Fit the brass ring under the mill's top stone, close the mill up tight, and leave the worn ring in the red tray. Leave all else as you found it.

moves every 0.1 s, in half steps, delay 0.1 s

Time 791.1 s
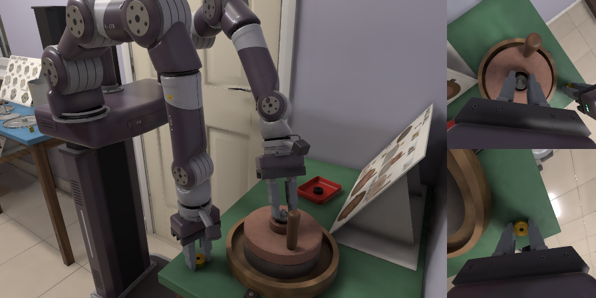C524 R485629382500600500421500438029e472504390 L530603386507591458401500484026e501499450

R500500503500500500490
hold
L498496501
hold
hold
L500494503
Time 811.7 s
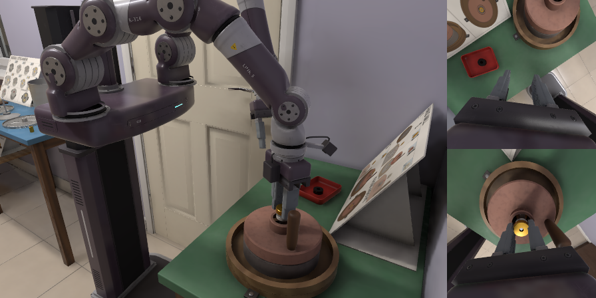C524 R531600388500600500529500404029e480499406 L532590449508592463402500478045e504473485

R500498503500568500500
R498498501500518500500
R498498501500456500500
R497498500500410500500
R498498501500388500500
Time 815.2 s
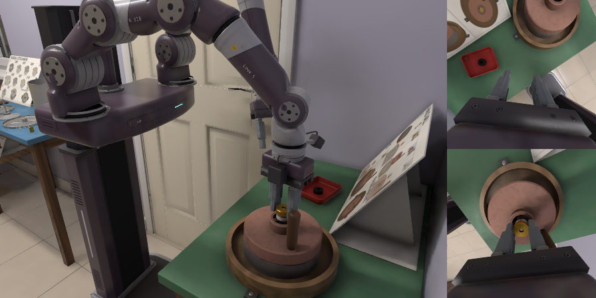C524 R531601388500600500573500431030e480499406 L532590449508592463402500478045e504473485

hold
R498498501500504500526
hold
hold
R497496500
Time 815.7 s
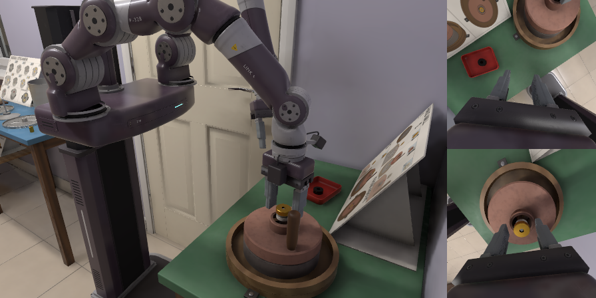C524 R531601389500600500571500430056e480499406 L532590449508592463402500478045e504473485

hold
hold
R498494501
R498478501
R494460502499500498500
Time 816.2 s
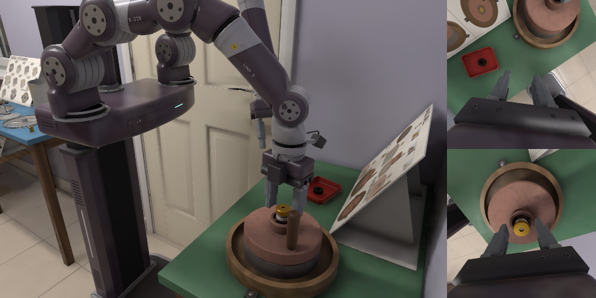C524 R531600388500600500571500430056e480499406 L532590449508592463402500478045e504473485

R478442507497500492500
R456436515495500486500
R434438522493500478500
R416450528491500472500
R410456530490500470500e413414528
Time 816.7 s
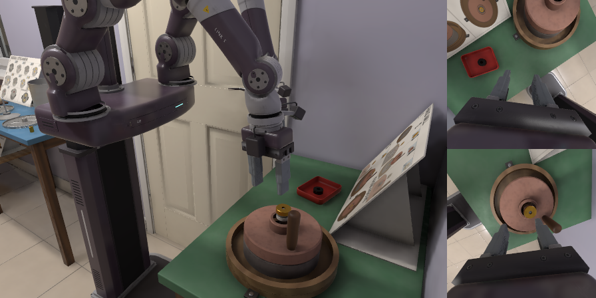C524 R522586392513599495570487430056e470482410 L532590449508592463402500478045e504473485

R416462528491500472500
R438482521493500480500
R460504513496500488500
R480508507498500494500
hold
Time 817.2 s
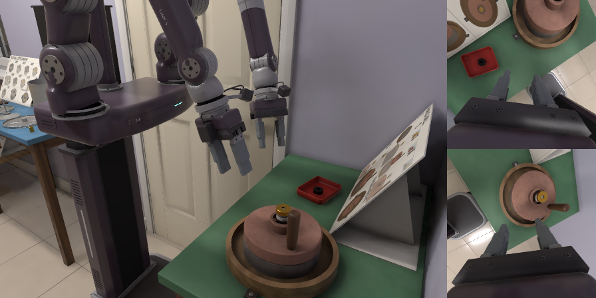C524 R506581397532594488566469431056e453468416 L532590449508592463402500478045e505473485

hold
hold
hold
hold
hold
R500500500
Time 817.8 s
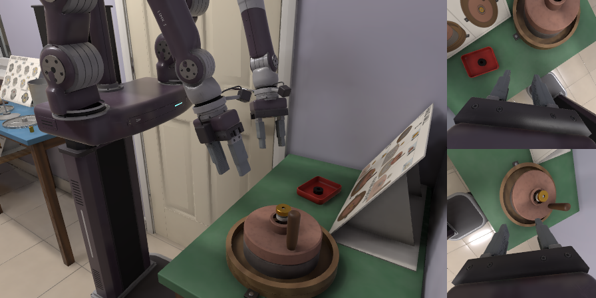C524 R505581398532594488566469431056e452468416 L532590449508592463402500478045e505472485

hold
R498500501
hold
hold
hold
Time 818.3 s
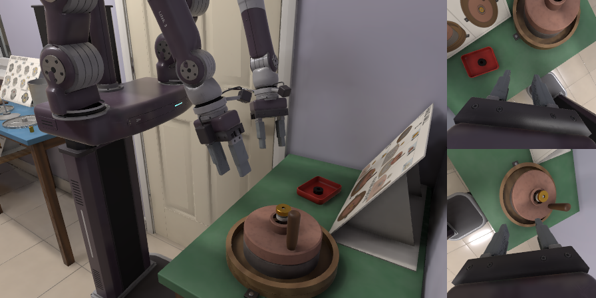C524 R505581398532594488566469431056e452468416 L532590449508592463402500478045e505472485

hold
hold
hold
hold
hold
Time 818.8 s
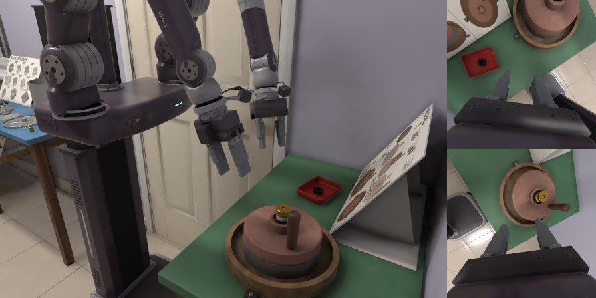C524 R505581398532594488566469431056e452468416 L532590449508592463402500478045e505472485

hold
hold
hold
hold
hold
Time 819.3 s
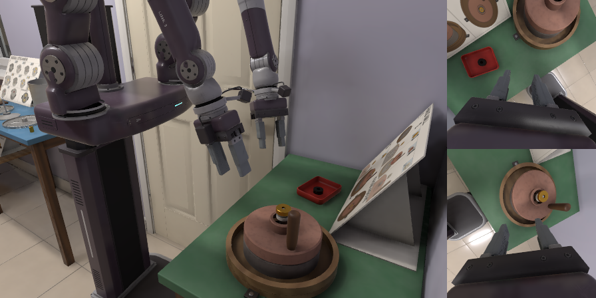C524 R505581398532594488566469431056e452468416 L532590449508592463402500478045e505473485

done
